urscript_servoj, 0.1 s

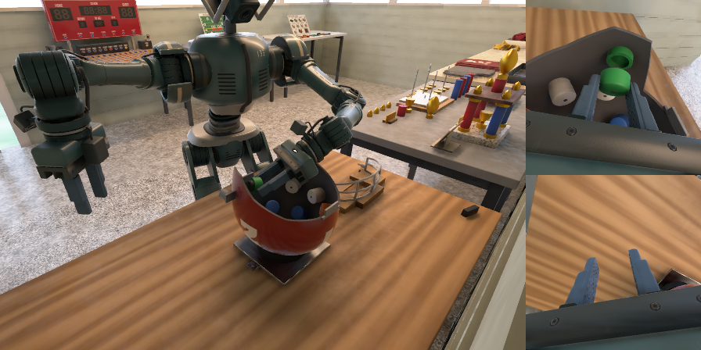R joints 112 61 -104 68 -83 99 -51, 504 -479 256, 0 -1 -100, -84 55 0, 40. L joints 72 8 -71 64 -64 55 -58, 523 -158 195, -10 -88 -47, -99 11 1, 33. Torso joints 321. Base. Camera 1020 -420 556, -75 41 -51, 48 88 0
servoj([1.9501, 1.0599, -1.8080, 1.1802, -1.4450, 1.7323, -0.8846]) # right
rq_move(163) # right
servoj([1.2559, 0.1318, -1.2388, 1.1212, -1.1204, 0.9528, -1.0095]) # left
rq_move(177) # left
set_torso([0.321])
set_base([0.000, 0.000, 0.0000])

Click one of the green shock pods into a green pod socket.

servoj([1.2712, 0.1044, -1.2517, 1.0996, -1.1308, 0.9636, -1.0100]) # left
rq_move(254) # left
set_base([0.000, 0.000, -0.0003])
